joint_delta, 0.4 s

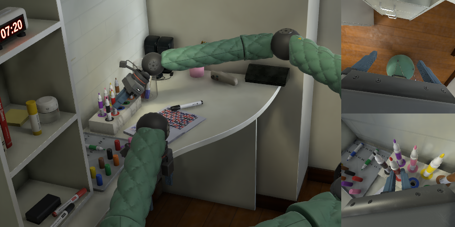R joints 92 46 -96 78 107 -37 -20, 1040 -267 842, 55 53 -64, 69 -73 0, 15. L joints 88 53 -79 126 94 -98 74, 613 187 866, 0 0 -100, 0 -100 0, 110. Torso joints 464. Base. Camera 9 1191 1768, 42 -77 -49, -89 -45 -7

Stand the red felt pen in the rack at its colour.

R493500501500497505500485 B500500500
